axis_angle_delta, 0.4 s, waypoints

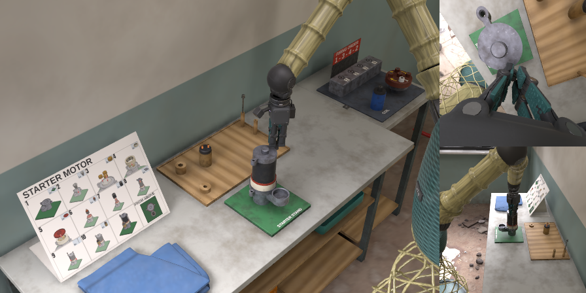R 585 -274 239, 0 0 -100, 13 -99 0, 10. Camera 689 1177 1358, 4 -78 -62, -100 -5 0

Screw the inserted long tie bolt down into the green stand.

position: 0.0 0.0 0.0; rotation: 0.00 0.00 -1.00 7.6; gripper: 0.0
